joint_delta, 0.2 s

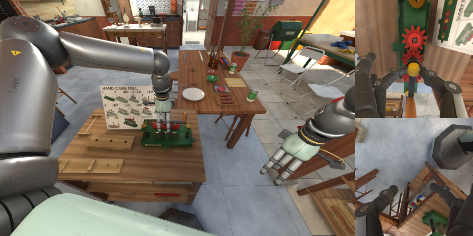R joints 133 62 -125 128 -81 17 7, 415 -319 232, 1 0 -100, -81 59 0, 61, tips 0 -40 145, 23 103 129, 0 38 147, -23 102 129. L joints 119 30 -122 101 -69 18 -11, 554 178 206, 4 1 -100, 98 20 5, 17, tips 0 18 144, 23 -77 145, 0 -17 145, -23 -81 144. Torso joints 743. Base. Camera 134 17 671, 68 15 -72, 22 -98 0

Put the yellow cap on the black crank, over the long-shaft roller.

R500500500501500500500499t500500500i500500500m500500500r500500500 L496501499501503495501485t500481491i500500500m500528486r500500500 B500500500
